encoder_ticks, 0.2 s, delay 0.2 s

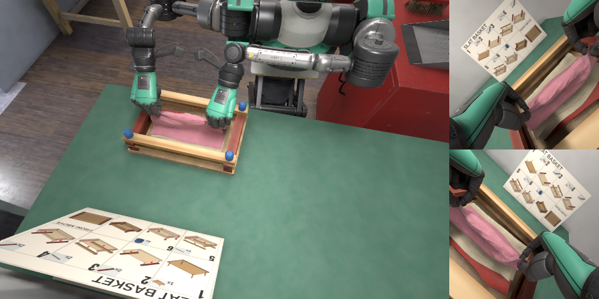R joints 123 119 -90 129 88 -71 10, 395 -440 897, -2 2 -100, 100 3 -2, 0, tips 16 39 123, 17 54 124, 7 45 63, -10 43 56, -22 42 51. L joints 123 -13 -92 88 69 -81 87, 422 -246 896, 1 1 -100, -95 30 -1, 0, tips 15 -40 124, 17 -53 125, 7 -45 63, -11 -43 56, -22 -42 51. Torso joints 132. Base. Camera 845 -183 1511, -48 -4 -88, -10 100 1
3442,3397,1023,3516,3053,1245,2157,0,16,39,123,17,54,124,7,45,63,-10,43,56,-22,42,51,3450,1899,997,3053,2836,1122,3039,0,15,-40,124,17,-53,125,7,-45,63,-11,-43,56,-22,-42,51,132,0,0,2048

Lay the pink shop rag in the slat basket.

3440,3405,1023,3523,3053,1247,2155,0,18,63,112,21,29,111,7,45,63,-11,42,56,-22,42,51,3450,1899,996,3057,2834,1121,3043,0,19,-65,112,22,-28,112,7,-45,63,-10,-43,56,-22,-42,51,132,0,0,2048
